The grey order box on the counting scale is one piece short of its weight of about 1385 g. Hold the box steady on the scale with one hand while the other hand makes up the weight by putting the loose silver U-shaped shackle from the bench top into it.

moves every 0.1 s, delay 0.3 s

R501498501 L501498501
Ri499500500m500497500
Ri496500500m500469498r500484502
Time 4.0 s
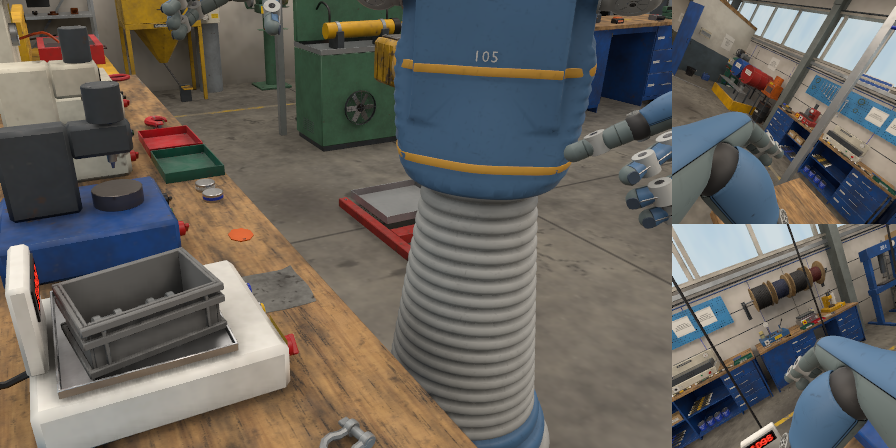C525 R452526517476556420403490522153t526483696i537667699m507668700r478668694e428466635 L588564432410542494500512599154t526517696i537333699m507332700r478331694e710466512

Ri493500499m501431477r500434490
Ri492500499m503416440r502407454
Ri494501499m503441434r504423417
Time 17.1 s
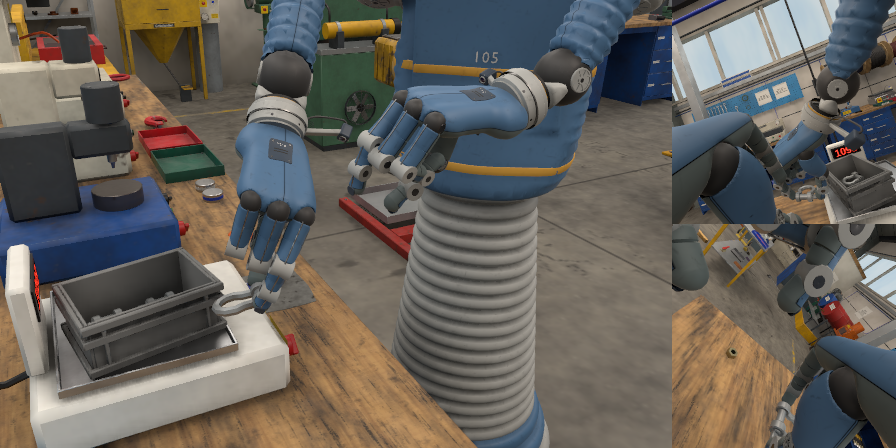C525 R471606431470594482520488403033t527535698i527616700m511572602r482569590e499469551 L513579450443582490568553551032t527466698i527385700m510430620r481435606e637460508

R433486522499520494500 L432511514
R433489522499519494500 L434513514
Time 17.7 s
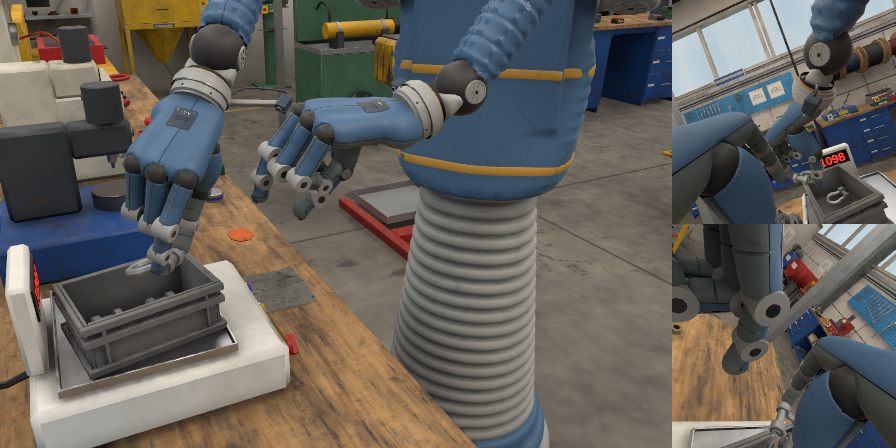C525 R438599442477597489486486402033t527535698i527616700m511572602r482569590e487464558 L478585456443582491568553551032t527466698i527385700m510430620r481435606e611471513

R463496512499511498500 L456534506e475575499
R476497509499508499500 L467534504e480573500
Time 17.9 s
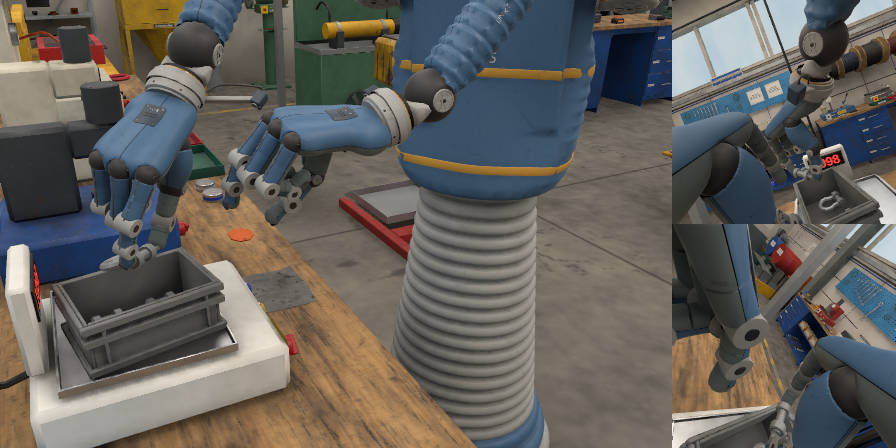C525 R427599446480598491475486404033t527535698i527616700m511572602r482569590e482465560 L467589458444582491568553551032t527466698i527385700m510430620r481435606e604478514

R489497506 L481527502e488563498
L491519501e495551497
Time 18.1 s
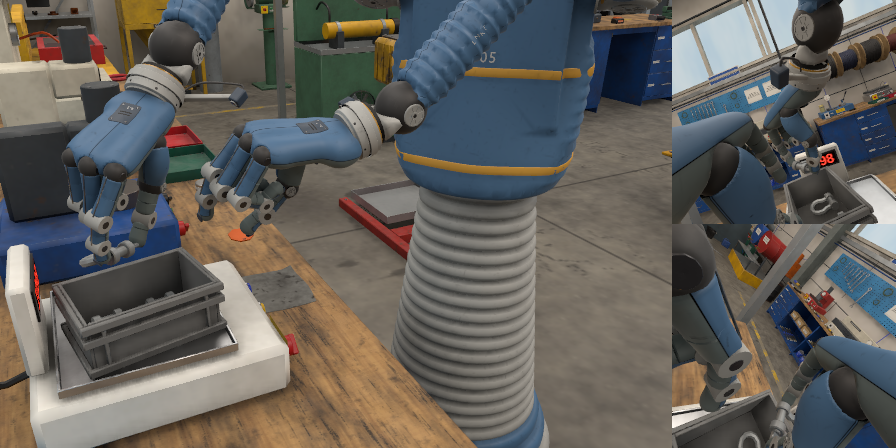C525 R418599448482598492466486407033t527535698i527616700m511572602r482569590e479466561 L457595459444582491569552551032t527466698i527385700m510430620r481435606e600488514

L498509501e497536498
L501503501
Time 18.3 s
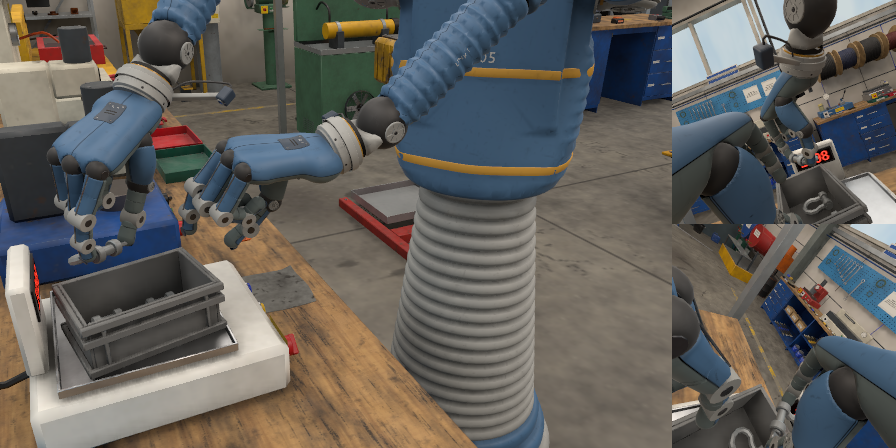C525 R414599449483598492462486408033t527535698i527616700m511572602r482569590e477467562 L451601460444582491568552551032t527466698i527385700m510430620r481435606e597498514

R502497500
hold
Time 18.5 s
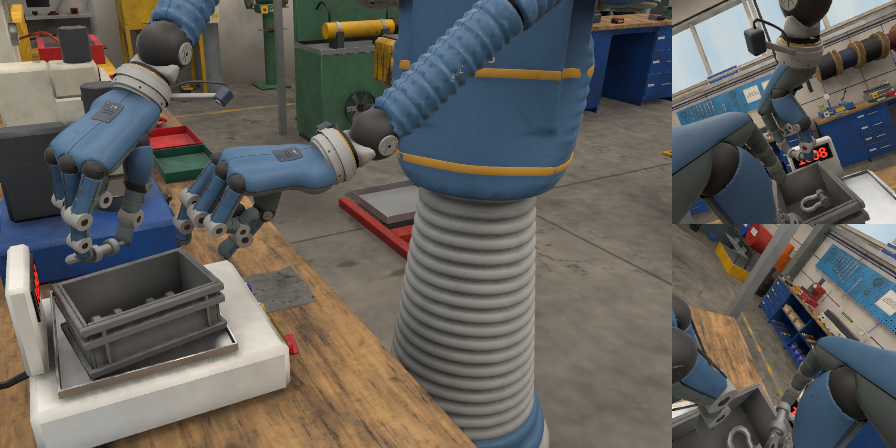C525 R413599450483598492461486409033t527535698i527616700m511572602r482569590e477467562 L450604459443582490568553551032t527466698i527385700m510430620r481435606e596504513

hold
L501497503
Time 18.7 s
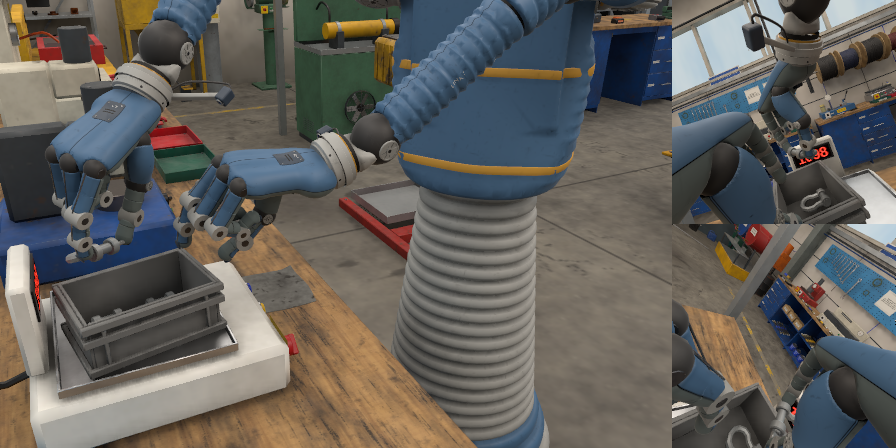C525 R413599450482598492461486409033t527535698i527616700m511572602r482569590e477467561 L450605459443581489567554551032t527466698i527385700m510430620r481435606e596506513

hold
hold
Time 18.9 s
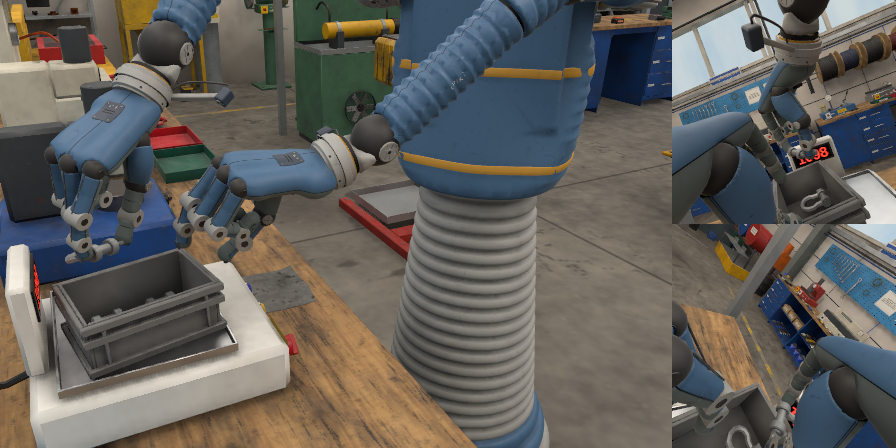C525 R413599450482598493461486409033t527535698i527616700m511572602r482569590e477467561 L450605459443581489567554551032t527466698i527385700m510430620r481435606e596507513

R504496500
R504496499
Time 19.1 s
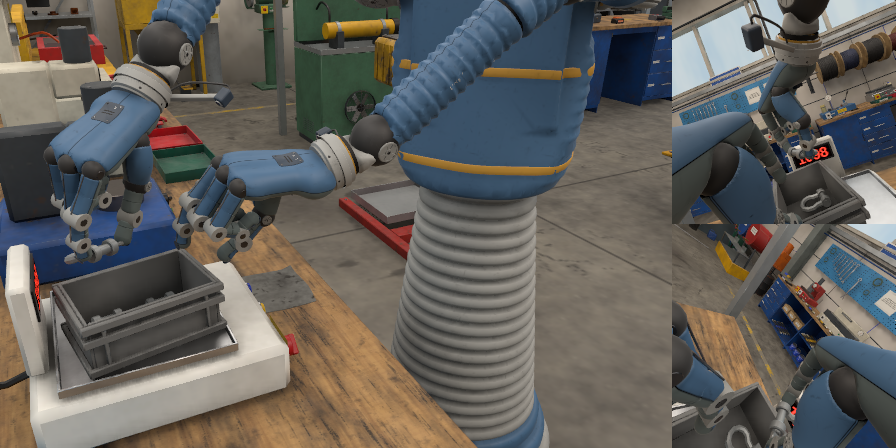C525 R413599450482598493461486409033t527535698i527616700m511572602r482569590e477467561 L449605459443581489567554551032t527466698i527385700m510430620r481435606e596507513

R504497499
hold
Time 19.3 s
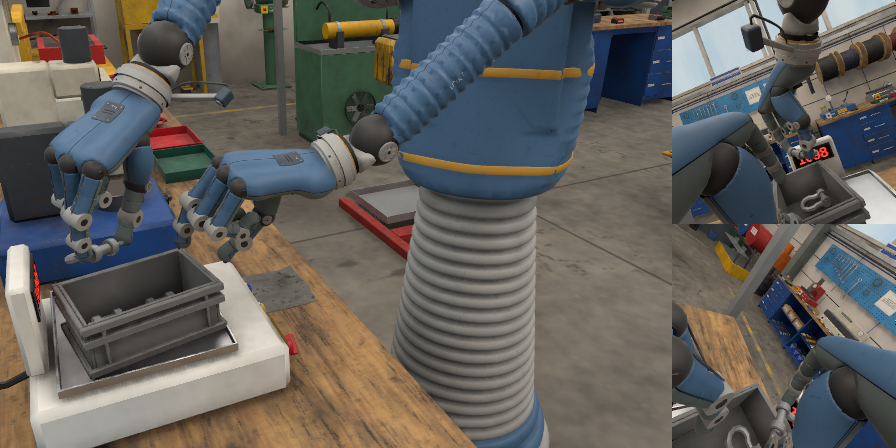C525 R413599450482598492461486409033t527535698i527616700m511572602r482569590e478467561 L450605459443581489567554551032t527466698i527385700m510430620r481435606e596506513

R503497501
hold
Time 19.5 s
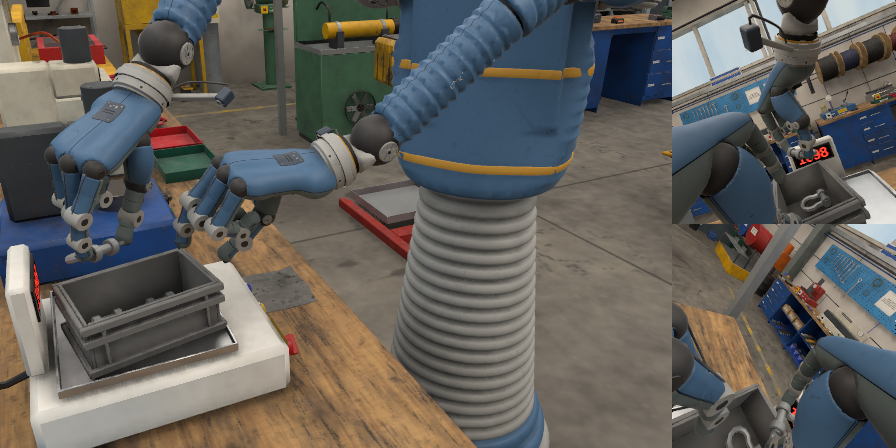C525 R413599449482598492461486409033t527535698i527616700m511572602r482569590e478467561 L450605459443581489567554551032t527466698i527385700m510430620r481435606e596506513

hold
L501501503t499495500i500504500
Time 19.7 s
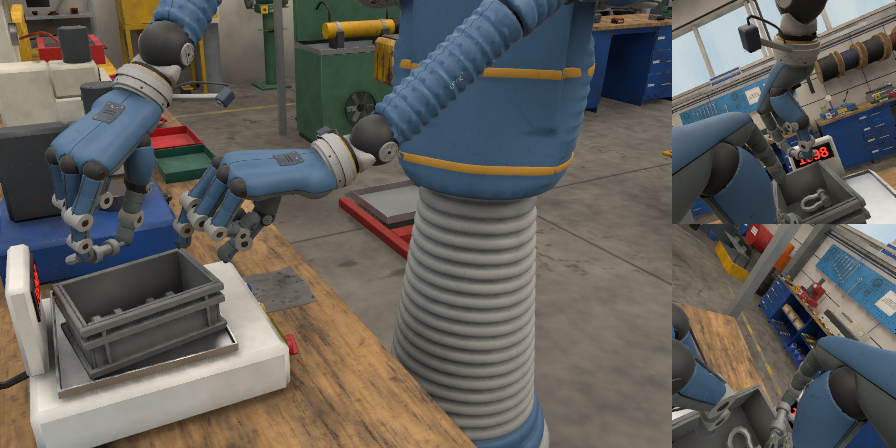C525 R413599449482598493461486409033t527535698i527616700m511572602r482569590e478467561 L450605459443581489567554551032t527466698i527385700m510430620r481435606e596506513

L501507503
L501518503t500495500i500504500
L501527503t500496500i500504500
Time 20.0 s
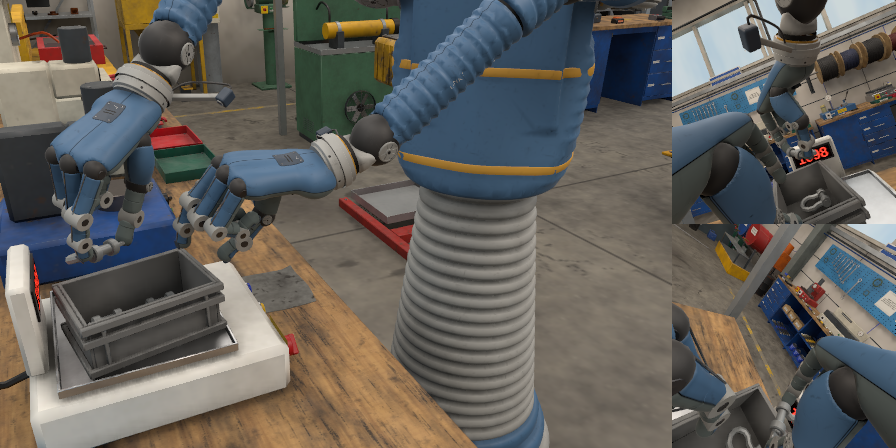C525 R413599449482598492461486409033t527535698i527616700m511572602r482569590e478467561 L449605459443581489567554551032t527466698i527385700m510430620r481435606e596506513

L502534504t500496500i500504500
L502534503t500496500i500504500
